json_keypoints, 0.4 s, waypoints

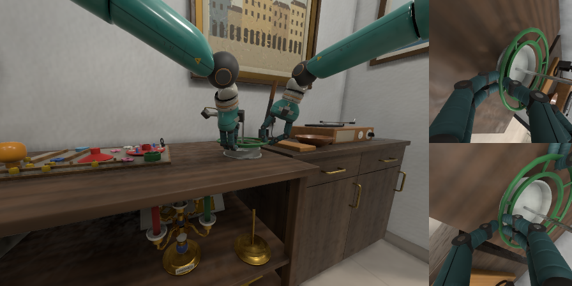R 697 -234 64, 25 31 -92, 37 85 38, 3, tips 0 -11 145, 12 9 147, -12 9 147. L 652 -91 61, 58 -22 -79, 67 -43 61, 2, tips 0 11 145, 12 -9 146, -12 -8 146. Base. Head -3 10. Camera 186 -5 145, 98 -5 -17, -5 -100 0
{"right": {"points": [667.5, -270.7, 174.0, 693.1, -243.5, 59.4, 701.6, -223.8, 68.3], "thumb": [0.0, -10.9, 145.1], "index": [11.5, 9.4, 146.9], "middle": [-11.5, 9.3, 146.7]}, "left": {"points": [582.6, -64.4, 155.6, 659.1, -95.9, 68.0, 644.2, -86.4, 54.4], "thumb": [0.0, 10.6, 145.1], "index": [11.5, -9.1, 146.5], "middle": [-11.5, -8.3, 146.3]}, "base": [0.0, 0.0, 0.000], "head": [-0.052, 0.172]}

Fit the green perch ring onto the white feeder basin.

{"right": {"points": [670.1, -273.1, 152.9, 696.5, -244.6, 38.9, 703.8, -227.6, 46.6], "thumb": [0.0, -0.6, 140.5], "index": [11.5, 1.2, 143.0], "middle": [-11.5, 1.1, 142.9]}, "left": {"points": [583.8, -65.9, 133.6, 660.4, -96.9, 46.0, 647.2, -88.4, 33.7], "thumb": [0.0, 1.0, 140.9], "index": [11.5, -2.1, 143.4], "middle": [-11.5, -2.1, 143.4]}, "base": [0.1, 0.2, 0.000]}
